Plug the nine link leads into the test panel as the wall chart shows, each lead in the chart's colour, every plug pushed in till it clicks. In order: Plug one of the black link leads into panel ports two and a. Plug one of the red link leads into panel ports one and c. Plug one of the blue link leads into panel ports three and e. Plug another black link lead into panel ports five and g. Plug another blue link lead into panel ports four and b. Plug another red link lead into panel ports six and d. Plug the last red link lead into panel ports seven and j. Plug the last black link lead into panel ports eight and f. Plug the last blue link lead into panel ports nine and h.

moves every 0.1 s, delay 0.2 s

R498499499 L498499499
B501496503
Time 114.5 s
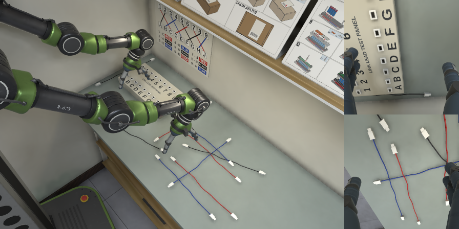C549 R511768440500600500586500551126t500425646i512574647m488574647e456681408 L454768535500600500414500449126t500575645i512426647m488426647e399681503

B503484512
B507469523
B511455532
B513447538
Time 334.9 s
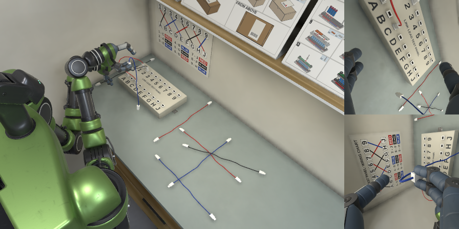C549 R459702499562559552455581461038t500472645i512527647m488527647e436743402 L439758535550580534583445507122t500570645i512431647m488431646e390776446

R508546490498498498500
R512559487498498497500i500499499
R515568483498497497500
R518571481499497497500
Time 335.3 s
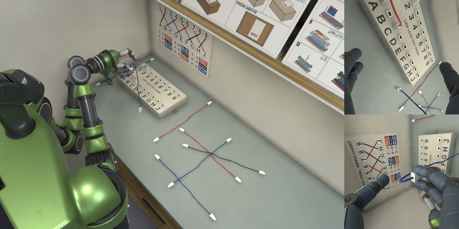C549 R460712497562559552457581460038t500472645i512527647m488527647e437747399 L439758535550580534583445507122t500570645i512431647m488431646e390776446

R521570479499496498500
R524569477500496499500
R527566474501496499500
R531563471501496500500
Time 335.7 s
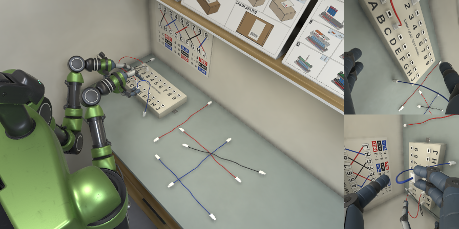C549 R466735491561558554461582457037t500472645i512526646m488527647e443762386 L439758535550580534583445507122t500570645i512431647m488431646e390776446

R534559467502497500500i500500501
R537555463502498501500
R540550459502499501500m500501500
R543545456501500502500
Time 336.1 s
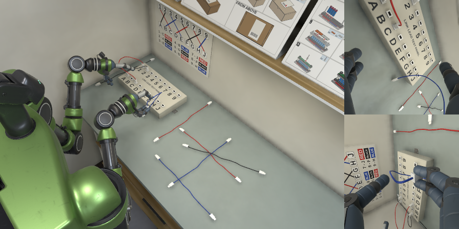C549 R476755483559557557463582457037t500472645i512527646m488527647e451774369 L439758535550580534583445507122t500570645i512431647m488431646e390776446

R545540453501502502500
R546535451501503502500
R547530449501505502500
R547525449500506502500i500500499m500500499
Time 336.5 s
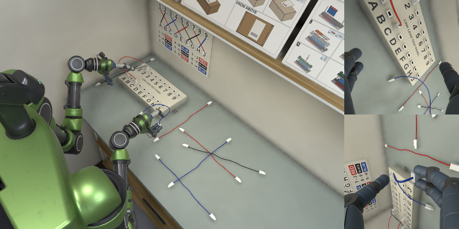C549 R491770469558557558461582458038t500472645i512527647m488527647e457780350 L439758535550580534583445507122t500570645i512431647m488431646e390776446

R541519454500507501500
R533514461500506501500
R521508475500505500500
hold
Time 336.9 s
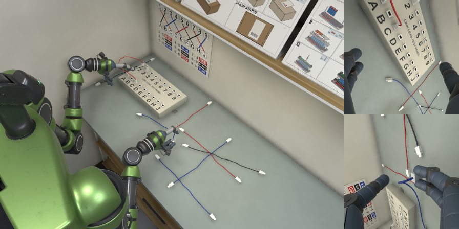C549 R505778453560558555457581461038t500472645i512527646m488527646e460783334 L439758534550580535583445507122t500570645i512431647m488431646e390776446

Ri500501501m500500501
hold
hold
hold
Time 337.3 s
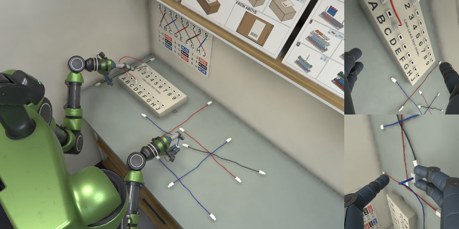C549 R509780449562558553456581462038t500472645i512527646m488527646e460783329 L439758535550580535583445507122t500570645i512431647m488431646e390776446

R500499500i500499500 L510505491499504502500
R499500501 L522512483499508505500
R499500502 L537521471498515509500
R499500502 L548527461498521512500
